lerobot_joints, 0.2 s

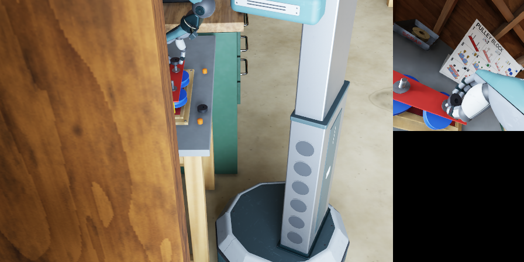R joints -9 70 130 -57 0, 411 73 976, 0 0 -100, 99 16 0, 27, tips 16 24 124, 24 66 125, 6 67 125. Torso joints 966. Base. Camera -408 1299 1847, 40 -66 -63, -87 -48 -6
{"j1.pos": -9.3, "j2.pos": 70.1, "j3.pos": 130.0, "j4.pos": -57.0, "j5.pos": 0.2, "grip.pos": 28, "thumb_x.pos": 15.5, "thumb_y.pos": 24.2, "thumb_z.pos": 124.4, "index_x.pos": 23.6, "index_y.pos": 65.7, "index_z.pos": 125.3, "middle_x.pos": 6.3, "middle_y.pos": 66.7, "middle_z.pos": 124.9, "t1.pos": 966.0, "forward.pos": 0.0, "left.pos": 0.0, "turn_left.pos": 0.0}

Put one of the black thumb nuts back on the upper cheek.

{"j1.pos": -9.3, "j2.pos": 70.3, "j3.pos": 129.8, "j4.pos": -57.1, "j5.pos": 0.3, "grip.pos": 13, "thumb_x.pos": 16.5, "thumb_y.pos": 38.3, "thumb_z.pos": 121.3, "index_x.pos": 22.9, "index_y.pos": 59.2, "index_z.pos": 123.5, "middle_x.pos": 6.1, "middle_y.pos": 60.7, "middle_z.pos": 123.0, "t1.pos": 966.1, "forward.pos": 0.0, "left.pos": 0.0, "turn_left.pos": 0.0}
